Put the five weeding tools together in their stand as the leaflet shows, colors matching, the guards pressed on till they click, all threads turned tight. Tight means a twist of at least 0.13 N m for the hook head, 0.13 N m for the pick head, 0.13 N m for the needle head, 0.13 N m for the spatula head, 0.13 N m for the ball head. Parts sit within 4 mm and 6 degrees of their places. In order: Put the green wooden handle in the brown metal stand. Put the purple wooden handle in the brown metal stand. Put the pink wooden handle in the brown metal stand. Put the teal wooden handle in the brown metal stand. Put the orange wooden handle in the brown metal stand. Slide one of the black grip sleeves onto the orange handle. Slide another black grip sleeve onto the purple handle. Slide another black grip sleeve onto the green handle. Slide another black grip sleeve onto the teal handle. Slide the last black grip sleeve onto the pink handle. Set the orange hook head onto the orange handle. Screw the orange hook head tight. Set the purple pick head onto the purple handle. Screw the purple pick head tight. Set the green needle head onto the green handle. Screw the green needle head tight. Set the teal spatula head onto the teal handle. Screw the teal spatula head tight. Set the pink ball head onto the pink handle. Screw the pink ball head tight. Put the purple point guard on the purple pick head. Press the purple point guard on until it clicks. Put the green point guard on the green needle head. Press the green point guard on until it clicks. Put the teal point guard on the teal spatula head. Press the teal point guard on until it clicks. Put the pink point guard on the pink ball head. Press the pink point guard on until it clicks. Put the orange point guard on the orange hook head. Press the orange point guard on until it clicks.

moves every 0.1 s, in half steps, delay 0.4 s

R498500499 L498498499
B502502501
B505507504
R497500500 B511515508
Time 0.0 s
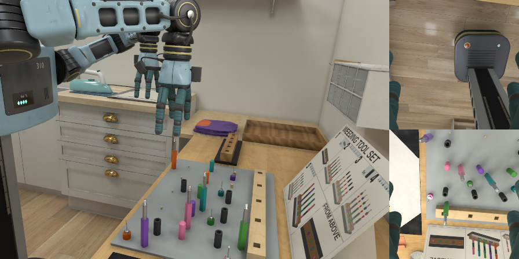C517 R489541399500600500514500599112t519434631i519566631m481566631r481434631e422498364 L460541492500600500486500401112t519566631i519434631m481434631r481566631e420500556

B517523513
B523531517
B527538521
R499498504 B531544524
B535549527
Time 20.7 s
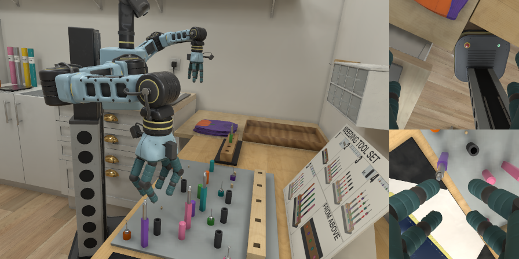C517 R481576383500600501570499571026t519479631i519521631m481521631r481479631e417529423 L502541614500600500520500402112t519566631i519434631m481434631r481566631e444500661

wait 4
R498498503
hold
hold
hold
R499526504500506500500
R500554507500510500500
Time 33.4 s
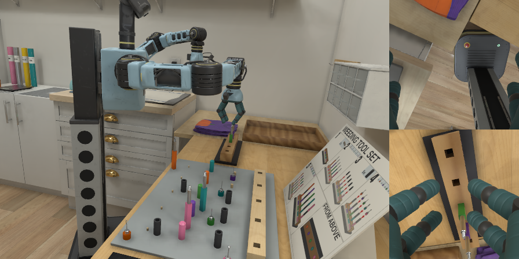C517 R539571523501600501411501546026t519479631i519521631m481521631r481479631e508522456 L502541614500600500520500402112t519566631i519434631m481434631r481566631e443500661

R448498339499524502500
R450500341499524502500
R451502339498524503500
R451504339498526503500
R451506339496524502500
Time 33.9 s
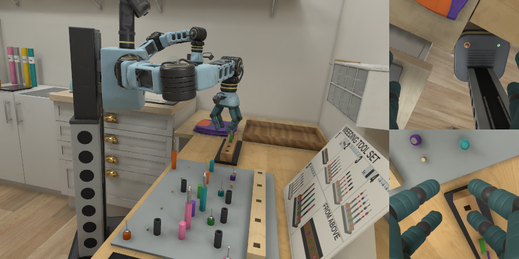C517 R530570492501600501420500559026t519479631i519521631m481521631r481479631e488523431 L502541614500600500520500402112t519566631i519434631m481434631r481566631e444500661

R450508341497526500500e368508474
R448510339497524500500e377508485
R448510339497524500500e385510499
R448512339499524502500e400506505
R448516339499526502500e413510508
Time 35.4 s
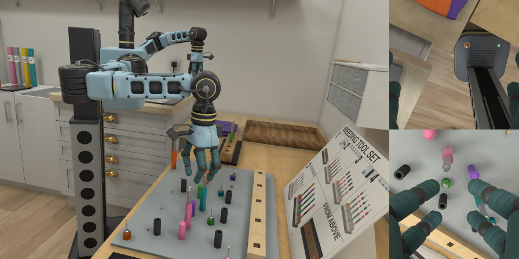C517 R506577407500600501453499588026t519479631i519521631m481521631r481479631e430526418 L502541614500600500520500402112t519566631i519434631m481434631r481566631e444500661

hold
hold
hold
R498498503
R498498506
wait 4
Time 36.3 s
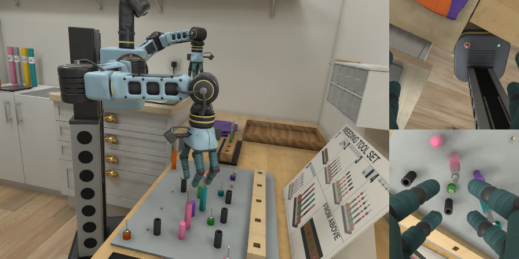C517 R505577405500600500454500589026t519479631i519521631m481521631r481479631e430526419 L502541614500600500520500402112t519566631i519434631m481434631r481566631e444500661

R496528502500494500500
R496556502500490500500
R496580502500490500500e499510502
R496584502
R497574500
R496560502t500505500i500495500m500495500r500505500
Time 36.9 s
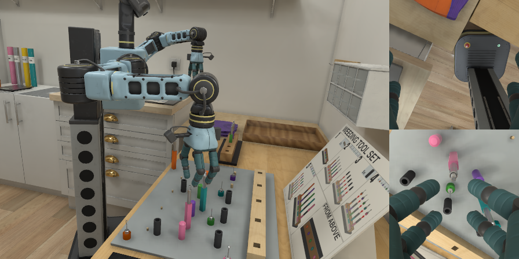C517 R505578405500600500454500589026t519479631i519521631m481521631r481479631e430526419 L502541614500600500520500402112t519566631i519434631m481434631r481566631e444500661

R497540500t500509500m500490500
R497524500t500504500i500495500m500496500r500505500
R499512502t500504500i500495500m500496500r500505500
Rt500503500i500495500m500497500r500505500
Rt500504499i500494498m500493498r500506498
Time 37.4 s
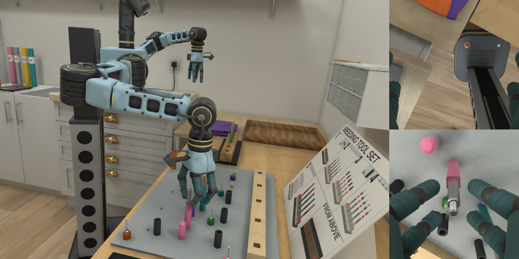C517 R504593405499600500450499587024t519480631i519520631m481520631r481480631e430527419 L502541614500600500520500402112t519566631i519434631m481434631r481566631e444499661

R499498502t500509496i500486494m500485494r500514494
R497494500t500514494i500479489m500480490r500519490
R497488500t500512495i500481491m500486493r500514493
R497478500t500512495
R499466502i500483492m500490495r500510495
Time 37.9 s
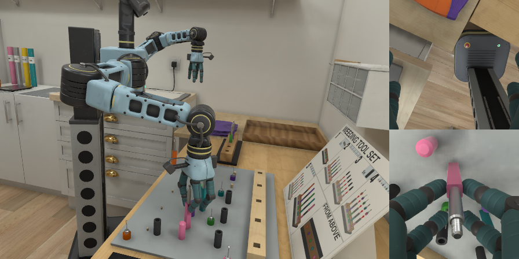C517 R504596405500600500450500587011t519487631i519514631m481512631r481488631e430527418 L502541614500600500520500402112t519566631i519434631m481434631r481566631e444499661

R499458502t500511496i500483493m500491496r500509496
R499456502i500484493
R497468500t500510496
Ri500485493m500492496r500508496
Rt500509497i500486494m500493497r500507497
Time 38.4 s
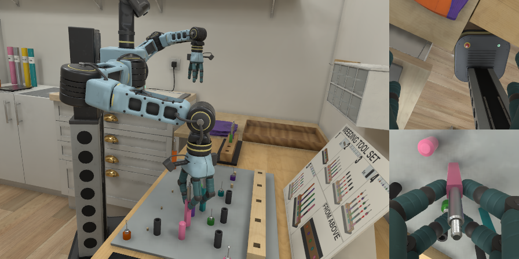C517 R504594405500600500450500587008t519488630i519513630m481505628r481494628e430527419 L502541614500600500520500402112t519566631i519434631m481434631r481566631e444499661

Rt500508497
Ri500487494m500494497r500506497
Ri500487495
R499494504t500507497i500488495m500495498r500505498
R504470518498502499500e500506500
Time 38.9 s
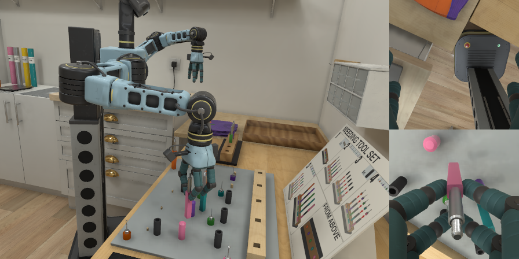C517 R504588405500600500450500587009t519488630i519513631m481505628r481494628e429526419 L502541614500600500520500402112t519566631i519434631m481434631r481566631e444499661

R510440534498506499500m500496498
R518404557500510500500r500505498
R524382576500514500500
R533378595500518500500
R538388611500522500500
R544422630502526501500t500508497m500494497r500506497
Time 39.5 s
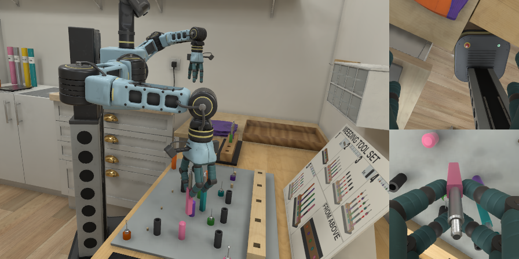C517 R505585407500600500451500587009t519488630i519513631m481506628r481493629e429527419 L502541614500600500520500402112t519566631i519434631m481434631r481566631e444500661

R549456644502528501500e589496490
R553482656502530501500e600498495
R555496660502530501500
R553504662503532500500
R552514661503532500500
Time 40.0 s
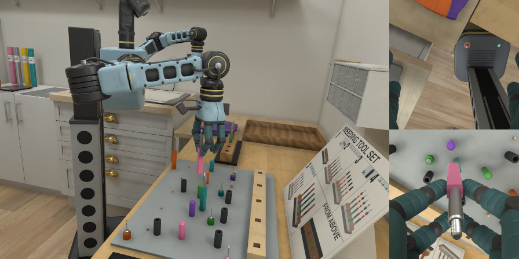C517 R512564425501600499462501592009t519488630i519513631m481506628r481493629e437525417 L502541614500600500520500402112t519566631i519434631m481434631r481566631e444500661

R553524659503532500500
R553532659503530500500
R551540658501530498500
R551544658501530498500e632502566 Le499500502
R550548657501530498500e627504577
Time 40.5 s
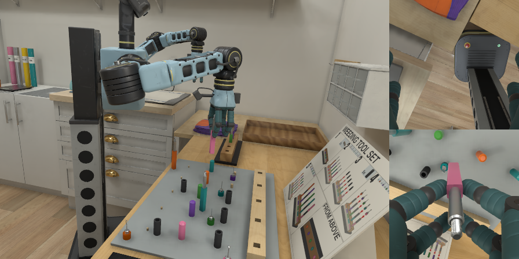C517 R522562455500600499482501598009t519488630i519513631m481506628r481493628e458524418 L503541614500600500520500402112t519566631i519434631m481434631r481566631e444500661

R550550657501530498500e620506589
R549554654501530498500e613512599
R547554650502530497500e602514605
R540552632502526497500
R533544608502520497500
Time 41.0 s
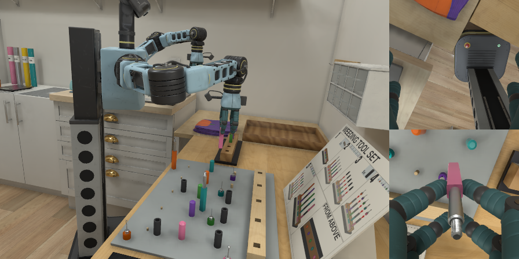C517 R533570485499600499502501600009t519488630i519513631m481506628r481493628e484524428 L503541614500600500520500402112t519566631i519434631m481434631r481566631e444500661

R522532575502514497500
R513522547
hold
R500504510503502500500
hold
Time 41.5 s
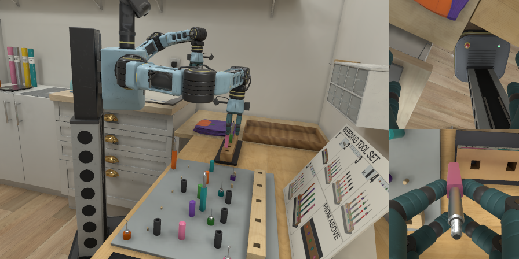C517 R542580512499600499521501598009t519488630i519513631m481506628r481493628e503527447 L503541614500600500520500402112t519566631i519434631m481434631r481566631e444500661

hold
R498500499
R498500499
hold
hold
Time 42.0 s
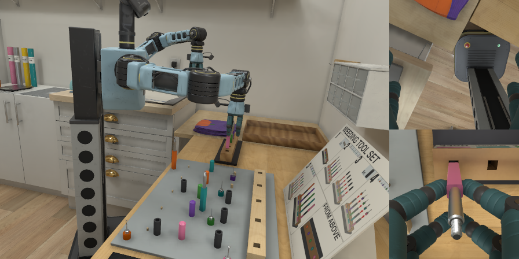C517 R544583518500600500524500597009t519488630i519513631m481506628r481493628e506528452 L502541614500600500520500402112t519566631i519434631m481434631r481566631e444500661

hold
R498500499
hold
hold
hold
hold
R498498499
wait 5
R498506499
R498514499
R498518499
R498518499
R498516499
R498516499
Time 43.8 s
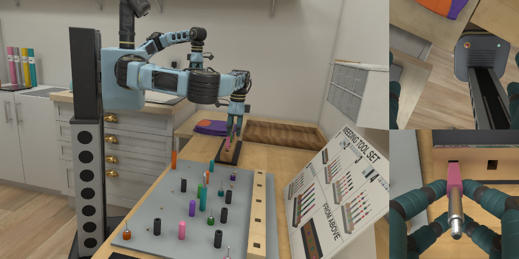C517 R544583518500600500524500597009t519488630i519513631m481506628r481493628e506528452 L502541614500600500520500402112t519566631i519434631m481434631r481566631e444500661

hold
R498506499
hold
hold
hold
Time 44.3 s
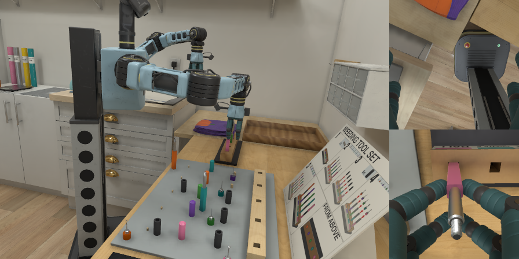C517 R544587518500600500524500597009t519488630i519513631m481506628r481493628e506530452 L502541614500600500520500402112t519566631i519434631m481434631r481566631e444500661

R498510499
R498520499
R498530499
R498534499
R500532497
R497528498t500506498i500490496m500496498r500504498
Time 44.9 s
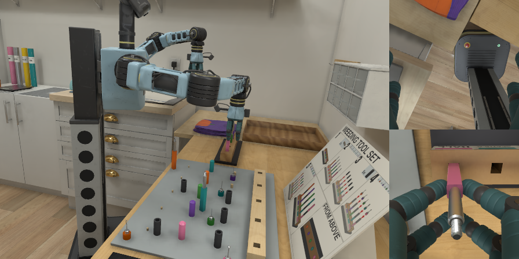C517 R544588518500600500524500597009t519488630i519513631m481506628r481493628e506530452 L502541614500600500520500402112t519566631i519434631m481434631r481566631e444500661

Rt500502499i500497499m500499499r500501499
R498506499t500499500i500501500m500501500r500499500
Rt500497500i500503500m500503500r500497500
Rt500495500i500505500m500505500r500495500
Rt500492500i500508500m500510502r500490502
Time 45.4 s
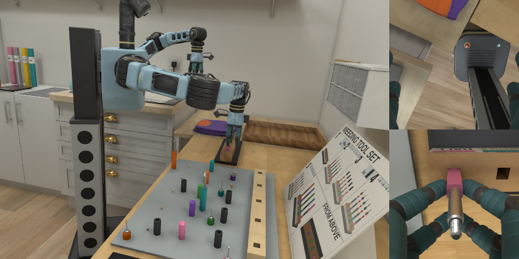C517 R544594518500600500524500597009t519488630i519513631m481506628r481493628e506533452 L502541614500600500520500402112t519566631i519434631m481434631r481566631e444500661

Rt500494500i500505500m500511502r500490502
Rt500497500m500509502r500492502
hold
R498494499m500503501
R498466499r500498500
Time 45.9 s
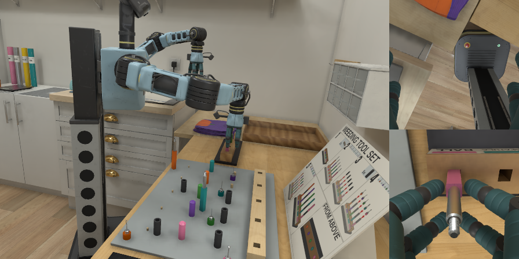C517 R544595518500600500524500597021t519482631i519519631m481511629r481488629e506533452 L502541614500600500520500402112t519566631i519434631m481434631r481566631e444500661

R498430499
R496386495r500499500e501456496
R492362484500496500500e498446489
R482372450500484500500
R470400412499470502500
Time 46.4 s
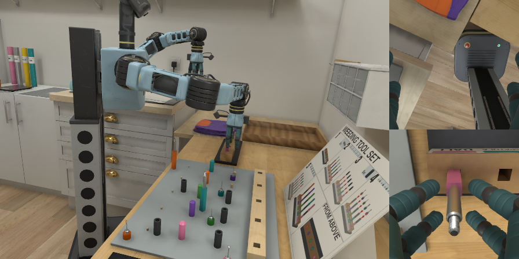C517 R544594518500600500524500597026t519479631i519521631m481520631r481480631e506533452 L502541614500600500520500402112t519566631i519434631m481434631r481566631e444500661

R459436376499458502500
R454462356499450502500
R450482348499448502500
R448492347497446500500
R445500347497446500500
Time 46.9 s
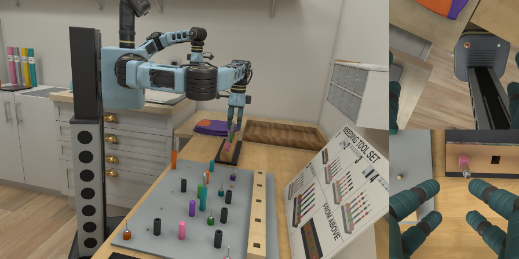C517 R543572512500600500518499598026t519479631i519521631m481520631r481479631e503524447 L502541614500600500520500402112t519566631i519434631m481434631r481566631e444499661

R446504345497446500500
R446510345499448502500
R445516344499448502500
R444522346499448502500e371502464
R442526347497448500500e376506474
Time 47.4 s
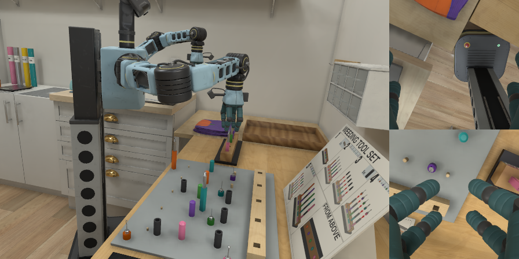C517 R534567484501600501484500599026t519479631i519521631m481520631r481479631e483524427 L502541614500600500520500402112t519566631i519434631m481434631r481566631e444499661

R443532350497448500500e382506486
R445534354497450500500e391504493
R450534370497456500500e414502500
R458530391497464500500
R471522425497474500500
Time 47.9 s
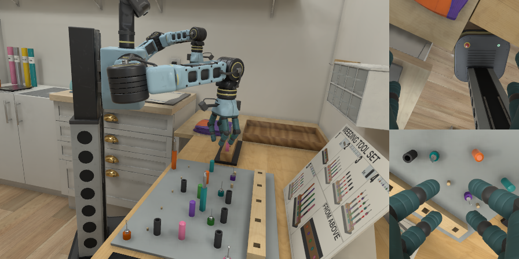C517 R524570454501600501451499587026t519479631i519521631m481520631r481479631e457524417 L502541614500600500520500402112t519566631i519434631m481434631r481566631e444500661

R480514453497484500500
R489508477
R494502491500496500500
hold
hold
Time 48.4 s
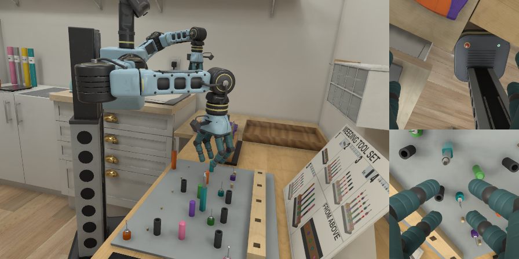C517 R515576430500600501429500570026t519479631i519521631m481520631r481479631e440524417 L502541614500600500520500402112t519566631i519434631m481434631r481566631e444500661

hold
hold
hold
hold
hold
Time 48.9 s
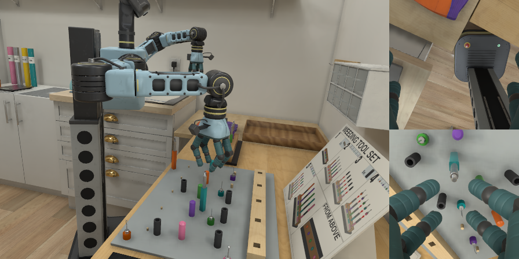C517 R514577427500600500426500567026t519479631i519521631m481520631r481479631e438524417 L502541614500600500520500402112t519566631i519434631m481434631r481566631e444500661

R498498503
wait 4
R497528500
R497556500498502499500
R497580500
R497584500
R497574500
R497560500500500500500t500505500i500494500m500495500r500505500
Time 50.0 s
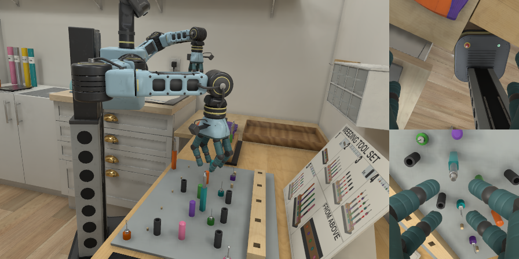C517 R514578427500600500426500567026t519479631i519521631m481520631r481479631e438524417 L502541614500600500520500402112t519566631i519434631m481434631r481566631e444500661

R499540502t500509500i500490500r500509500
R499526502t500504500i500495500m500495500r500504500
Rt500504500i500495500m500495500r500504500
Ri500496499m500496499r500503499
Rt500509497i500486495m500487495r500513495
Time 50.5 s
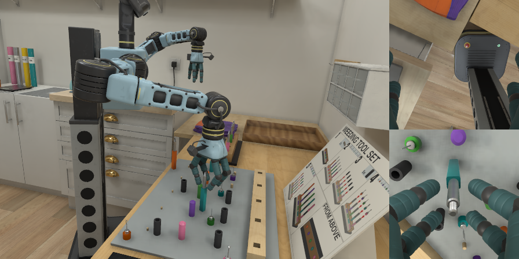C517 R514593427500600500426500568024t519480631i519520631m481520631r481480631e439524417 L502541614500600500520500402112t519566631i519434631m481434631r481566631e444500661

Rt500514493i500478489m500480490r500521490
R497494500t500515493i500478488m500481490r500519490
R497488500t500514494i500478489m500487493r500514493e498510499
R497478500t500513495i500479490m500488494r500512494e494508501
R499468502i500480490
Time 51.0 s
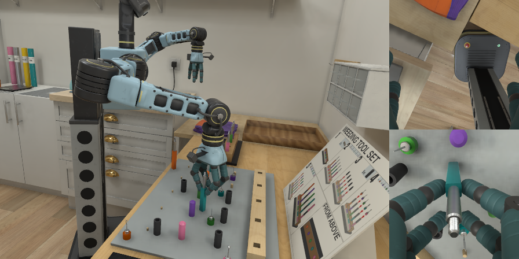C517 R514596427500600500426500568010t519487631i519513631m481511630r481489630e440524417 L502541614500600500520500402112t519566631i519434631m481434631r481566631e444500661

R497460500t500512495i500480491m500489495r500511495
R499458502i500481491
R497468500m500490495r500510495
R499480502t500511496i500482492
Ri500483492m500491496r500509496
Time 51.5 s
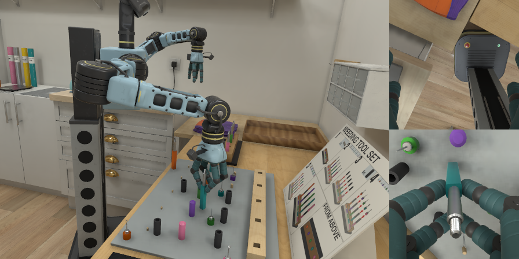C517 R514594427500600500426500568008t519488630i519512631m481506628r481495628e439525417 L502541614500600500520500402112t519566631i519434631m481434631r481566631e444500661

Rt500510496
Ri500484493m500492496r500508496
hold
R499496504i500485494m500493497r500507497
R505484528500496500500t500509497
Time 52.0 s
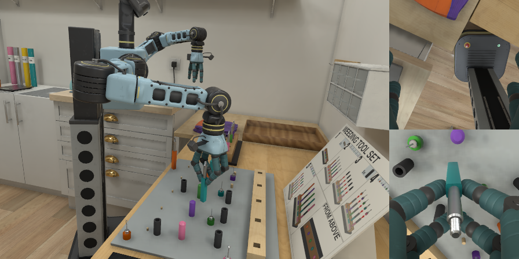C517 R514588427500600500426500568008t519488630i519512631m481506628r481495628e439524417 L502541614500600500520500402112t519566631i519434631m481434631r481566631e444500661

R513470557500494500500
R524452594500488500500m500494497r500506497
R531440621500486500500i500486494
R537432640500482500500t500508497m500495498r500505498
R538432649500480500500i500487495
R539434651500480500500i500488495m500496498r500504498
